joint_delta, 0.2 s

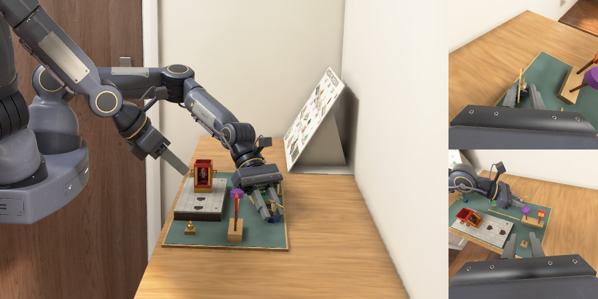R joints 39 15 30 131 139 4 -3, 461 -215 165, 64 30 -71, 42 -91 0, 26. L joints 10 87 52 64 107 -25 -12, 663 -118 28, 39 -63 -67, -85 -53 0, 25. Torso joints 521. Base. Camera 627 -1510 550, -5 96 -26, 100 6 1

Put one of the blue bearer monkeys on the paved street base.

L500500501500500500499497 B500500500
